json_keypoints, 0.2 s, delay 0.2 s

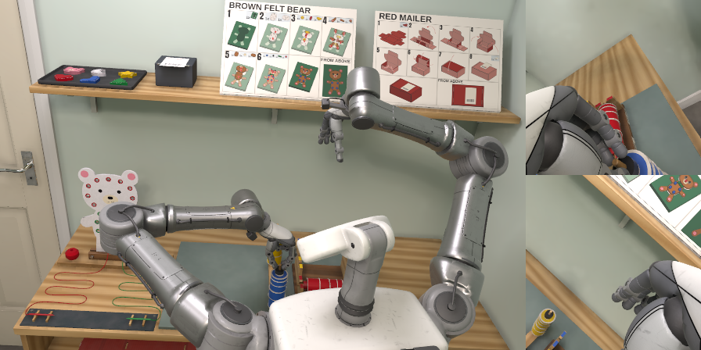R 533 -90 582, 0 0 -100, 100 0 0, 104, tips 9 -10 133, 25 112 135, 6 113 135, -11 113 131. L 506 27 210, 0 -1 -100, 0 100 -1, 10, tips 17 -38 133, 25 -64 135, 7 -65 135, -11 -44 71. Base. Camera -527 322 1058, 87 -19 -46, -18 -98 7
{"right": {"points": [532.9, -89.8, 701.9, 470.7, -89.9, 582.0, 594.4, -90.0, 581.7], "thumb": [8.8, -10.0, 133.1], "index": [24.9, 112.3, 134.9], "middle": [6.5, 112.7, 135.3], "ring": [-11.4, 113.1, 131.3]}, "left": {"points": [506.0, 28.4, 329.8, 505.9, 41.7, 209.6, 505.8, 12.0, 210.0], "thumb": [16.6, -38.4, 133.1], "index": [25.2, -63.9, 134.8], "middle": [6.8, -64.6, 134.7], "ring": [-10.7, -44.1, 70.7]}, "base": [0.0, 0.0, 0.000]}

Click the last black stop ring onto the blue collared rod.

{"right": {"points": [533.1, -89.8, 701.8, 470.9, -89.8, 581.9, 594.6, -89.9, 581.7], "thumb": [8.8, -9.9, 133.1], "middle": [6.5, 112.7, 135.4]}, "left": {"points": [506.2, 28.1, 323.6, 506.1, 36.4, 203.4, 506.0, 16.5, 203.7], "thumb": [16.9, -47.7, 130.3], "index": [24.8, -59.4, 133.4], "middle": [6.8, -59.1, 132.7], "ring": [-10.7, -44.0, 68.1]}, "base": [-0.1, -0.1, 0.000]}
